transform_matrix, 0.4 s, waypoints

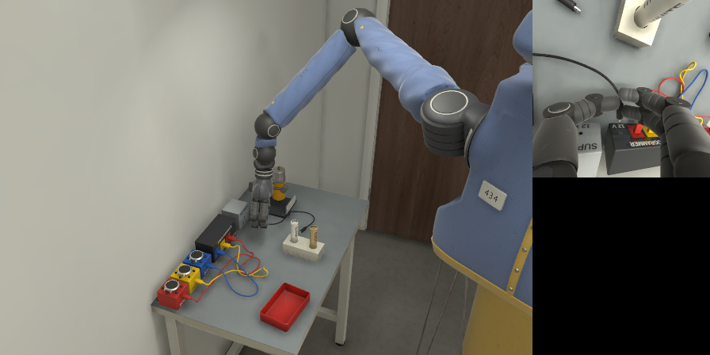R 239 -797 63, 21 17 -96, 74 62 27, 0, tips 0 -14 158, 15 4 160, -15 12 161. Base. Camera 1133 431 1243, -50 -67 -54, -79 61 -2
matrix: -0.640 0.740 0.207 0.239 0.768 0.616 0.174 -0.797 0.001 0.270 -0.963 0.063; gripper: 0.000; thumb: 0.000 -0.014 0.158; index: 0.015 0.004 0.160; middle: -0.015 0.012 0.161
base: 0.000 0.000 0.000

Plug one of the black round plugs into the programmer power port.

matrix: -0.417 0.854 0.309 0.275 0.909 0.392 0.144 -0.798 0.002 0.341 -0.940 0.045; thumb: 0.000 -0.004 0.153; index: 0.015 -0.003 0.155; middle: -0.015 0.001 0.156
